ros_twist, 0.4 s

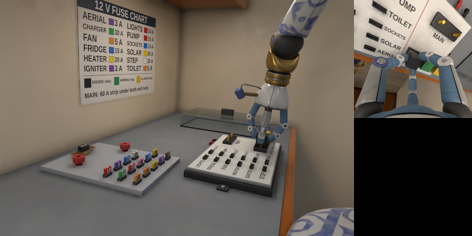R 395 -254 64, 15 -6 -99, 24 -97 9, 26, tips 0 -19 145, 20 10 146, -19 10 146. Base. Camera 145 435 254, 61 -76 -21, -77 -63 5

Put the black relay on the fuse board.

twist: {linear: {x: 0.000, y: 0.000, z: 0.000}, angular: {x: 0.00, y: 0.00, z: 0.00}}
gripper: {position: 0.027}
thumb: {thumb_x: 0.000, thumb_y: -0.026, thumb_z: 0.009}
index: {index_x: 0.043, index_y: 0.020, index_z: 0.019}
middle: {middle_x: -0.048, middle_y: 0.020, middle_z: 0.022}
cmd_vel: {linear: {x: 0.000, y: 0.000}, angular: {z: 0.000}}
